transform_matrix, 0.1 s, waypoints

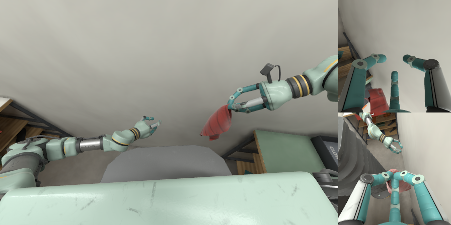R 334 -237 1160, 14 76 -64, 67 -55 -50, 0, tips 0 -11 144, 6 3 142, -4 4 142. L 431 58 885, 63 -56 -53, 75 63 22, 44, tips 0 30 147, 26 -15 146, -26 -15 146. Base. Head -3 56. Camera 95 -5 1492, 55 -3 -83, -5 -100 0
right matrix: 0.731 0.668 0.138 0.334 0.358 -0.548 0.756 -0.237 0.581 -0.503 -0.640 1.160; gripper: 0.000; thumb: 0.000 -0.011 0.144; index: 0.006 0.003 0.142; middle: -0.004 0.004 0.142
left matrix: -0.209 0.746 0.633 0.431 0.535 0.629 -0.564 0.058 -0.819 0.221 -0.530 0.885; gripper: 0.044; thumb: 0.000 0.030 0.147; index: 0.026 -0.015 0.146; middle: -0.026 -0.015 0.146
base: 0.000 0.000 0.000
head: -0.052 0.979

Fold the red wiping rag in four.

right matrix: 0.732 0.667 0.138 0.333 0.362 -0.552 0.751 -0.237 0.577 -0.499 -0.646 1.160; gripper: 0.017; thumb: 0.000 0.010 0.131; index: -0.018 -0.010 0.123; middle: 0.018 -0.010 0.123
left matrix: -0.208 0.746 0.632 0.431 0.535 0.628 -0.565 0.058 -0.819 0.221 -0.530 0.885
head: -0.048 0.978
